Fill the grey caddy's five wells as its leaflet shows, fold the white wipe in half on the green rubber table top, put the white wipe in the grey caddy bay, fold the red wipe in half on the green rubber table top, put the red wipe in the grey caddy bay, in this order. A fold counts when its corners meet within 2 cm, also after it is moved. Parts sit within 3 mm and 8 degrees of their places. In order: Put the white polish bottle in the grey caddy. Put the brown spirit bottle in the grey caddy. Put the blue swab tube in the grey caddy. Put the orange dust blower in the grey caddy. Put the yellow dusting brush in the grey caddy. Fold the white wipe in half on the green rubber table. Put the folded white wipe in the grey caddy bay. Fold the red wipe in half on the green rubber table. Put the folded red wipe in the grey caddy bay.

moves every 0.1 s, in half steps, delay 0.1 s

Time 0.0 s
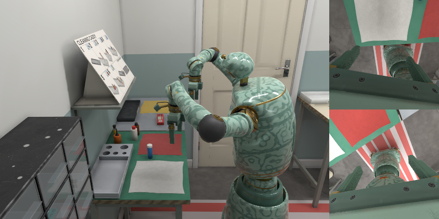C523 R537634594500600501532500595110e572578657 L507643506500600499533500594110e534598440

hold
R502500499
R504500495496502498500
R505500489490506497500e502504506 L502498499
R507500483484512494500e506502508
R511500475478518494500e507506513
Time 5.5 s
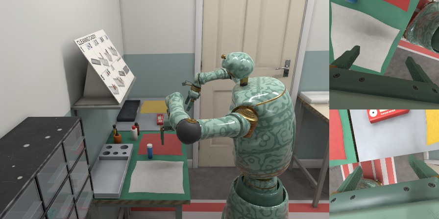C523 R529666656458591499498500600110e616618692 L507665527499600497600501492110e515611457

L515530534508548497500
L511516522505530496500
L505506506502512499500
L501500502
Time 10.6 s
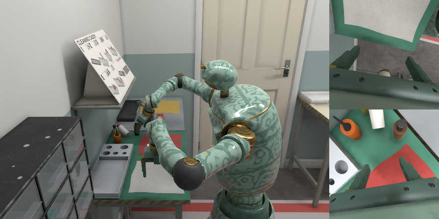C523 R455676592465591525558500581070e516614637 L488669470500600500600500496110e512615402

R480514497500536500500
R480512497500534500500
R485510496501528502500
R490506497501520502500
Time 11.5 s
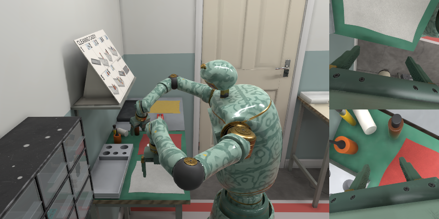C523 R450680592474591534579500561070e509613628 L488669470500600500600500496110e512615402

R500498500
R496498495500496500488
R491498487500488500500
R485500479500476500500
R479500471498468501500
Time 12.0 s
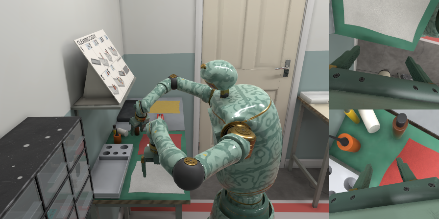C523 R448679589472591531573500568058e508614628 L488669470500600500600500496110e512615402

R475500466498462501500
R473498463500460500500
R473498463500460500500
R475500462500460500500
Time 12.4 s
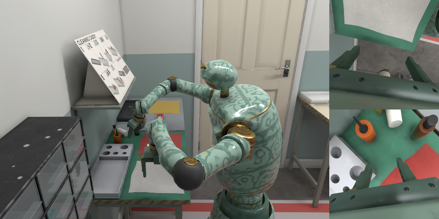C523 R443680581464591522551500586058e507617626 L488669470500600500600500496110e512615402

R476500463498460501500
R476500463498460501500
R476498463500462500500
R476498463500462500500
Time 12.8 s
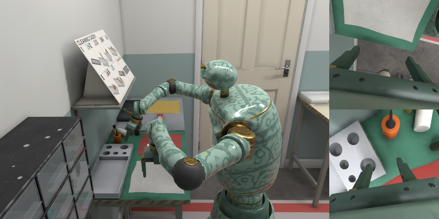C523 R437680573459591511525500597058e505620624 L488669470500600500600500496110e512615402

R479498468500466500500
R485500476498474501500
R491498484498484501500
R497498492500492500500
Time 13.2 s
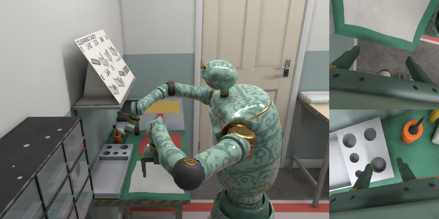C523 R433679568457590502505500600058e504622623 L488669470500600500600500496110e512615402

hold
hold
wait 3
R503498500
hold
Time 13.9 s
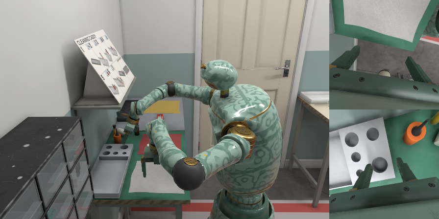C523 R434680568458591502504500600058e504622622 L488669470500600500600500496110e512615402

hold
hold
R500496520498508497503
R500494542497514492500
R501494566496522488500
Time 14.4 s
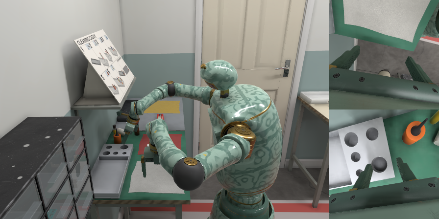C523 R434679570459591502508501600061e505621624 L488669470500600500600500496110e512615402

R502494582495528486500
R501494590494532485500
R499494592496534484500
R495496590496534484500e506488508
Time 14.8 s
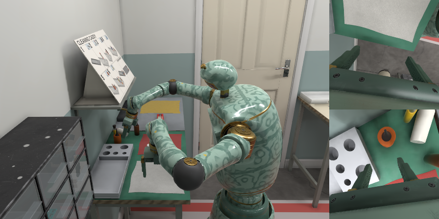C523 R433678588470595506528503596061e508620629 L488669470500600500600500496110e512615402

R490500586496532484500
R482506582496532484500
R477512574496530484500
R476512556496524488500
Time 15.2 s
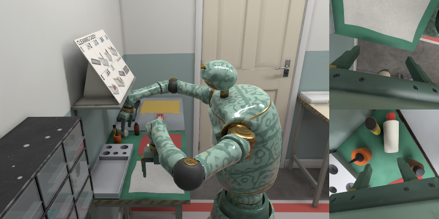C523 R430679606484598508550501586061e507620627 L488669470500600500600500496110e512615402

R481508538497518492500
R491504519
R497500507
hold
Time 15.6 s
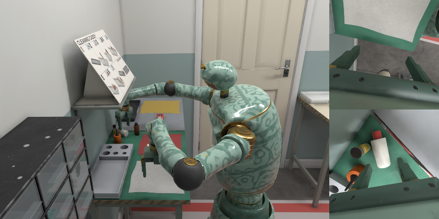C523 R427681613490599507559500581061e504622623 L488669470500600500600500496110e512615402

hold
R496516498500502500500
R492532499
R492540499
